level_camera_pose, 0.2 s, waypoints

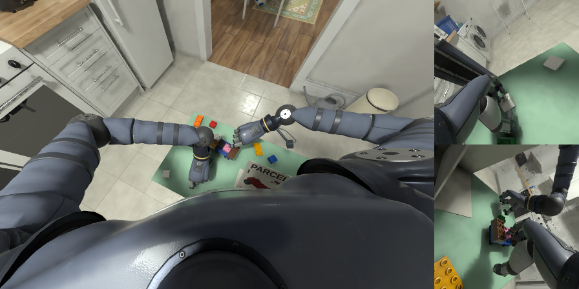R 97 592 259, -34 93 17, -84 -21 -51, 52, tips 15 1 124, 15 92 125, 6 44 74, -10 40 66, -21 39 60. L -86 645 120, 0 100 1, 23 -1 97, 27, tips 16 -18 106, 16 -76 107, 6 -43 74, -10 -40 66, -22 -39 59. Base. Head -13 67. Camera 655, 0 92 39, 100 0 0
R524648315466593517416479449052t500500500i500500500m500500500r500500500l500500500 L478661280500600501523499597027t500500500i500500500m500500500r500500500l500500500 B500500500 E500500

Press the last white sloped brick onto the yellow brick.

R525649315467593517417480448050i502498501m501500500 L479663280500600500522500598027i500499500 B500500501
